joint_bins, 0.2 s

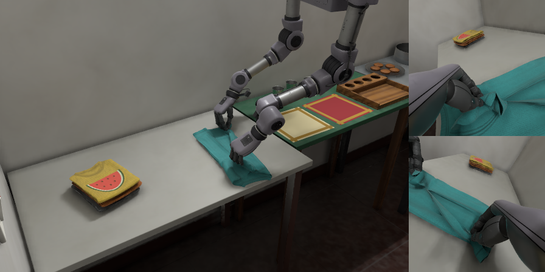R joints -10 1 72 -150 32 156, 374 -101 832, -7 23 -97, 99 13 -4, 0, tips 13 41 125, 21 51 126, 5 53 126, -11 47 122, -28 49 110. L joints -5 -8 78 9 -37 4, 429 156 849, 0 -32 -95, -99 -10 4, 0, tips 13 -38 125, 21 -50 125, 5 -50 126, -11 -47 121, -28 -48 109. Torso joints 687. Base. Camera 926 1294 1703, -26 -81 -52, -95 32 -2

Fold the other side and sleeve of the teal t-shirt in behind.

128 128 128 128 128 128 0 128 128 128 128 128 128 128 128 128 128 128 128 128 128 128 128 128 128 128 128 128 0 128 128 128 128 128 128 128 128 128 128 128 128 128 128 128 128 128 128 128
